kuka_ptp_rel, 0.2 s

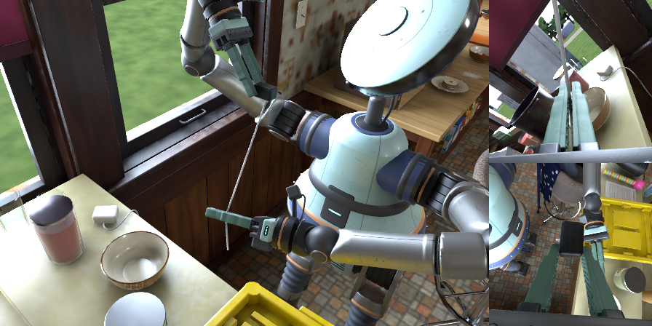R joints 138 45 -72 79 -36 104 -31, 305 -148 414, 8 64 -77, 98 11 19, 29. L joints 117 26 -116 109 113 16 136, 455 -125 198, 29 -95 -7, -74 -18 -65, 3. Torso joints 370. Camera 877 298 792, -61 -50 -61, -65 76 3

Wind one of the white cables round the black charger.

R: PTP_REL {A1 -1.40, A2 0.16, A3 0.20, A4 2.48, A5 -0.79, A6 -1.43, A7 -2.08}
R: GRIP(0.0)
L: PTP_REL {A1 0.66, A2 -0.67, A3 1.26, A4 -8.55, A5 -9.02, A6 -1.03, A7 -1.30}
L: GRIP(6.3)
